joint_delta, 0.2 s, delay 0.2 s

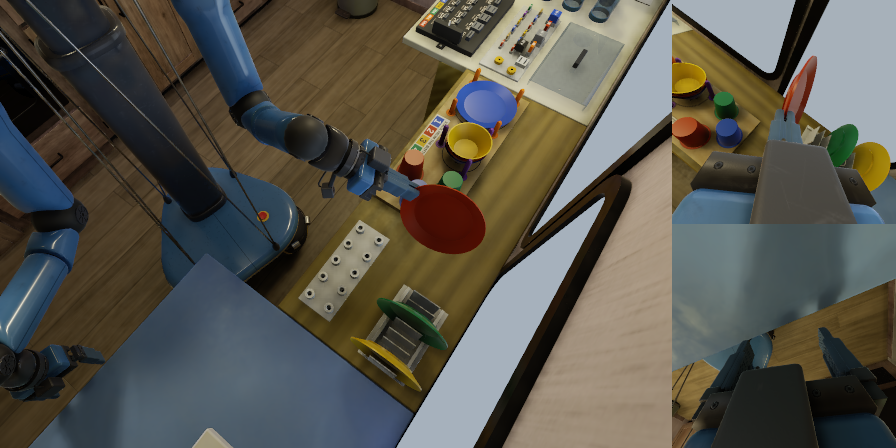R joints 34 7 107 0 -113 -34, 399 -431 807, 0 0 -100, 0 -100 0, 94. L joints -4 10 120 -35 -79 40, 602 305 1010, 70 52 -49, 65 -75 14, 2. Torso joints 630. Base. Camera 800 -15 1671, -33 23 -91, 64 77 -3

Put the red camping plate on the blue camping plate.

L666426561660578538498 B500500500
